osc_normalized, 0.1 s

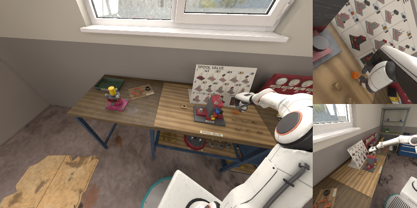R 811 -18 70, 23 -29 -93, 81 59 2, 1, tips 23 49 173, 24 81 174, 9 61 102, -14 58 91, -30 56 82. Base. Camera 8 202 687, 56 40 -73, 58 -82 0

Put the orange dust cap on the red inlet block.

[-0.001, 0.000, -0.010, 0.000, 0.000, 0.000, 0.68, 0.000, 0.000, 0.000, 0.000, 0.000, 0.000, 0.000, 0.000, 0.000, 0.000, 0.000, 0.000, 0.000, 0.000, 0.000, 0.000, 0.000, 0.000]
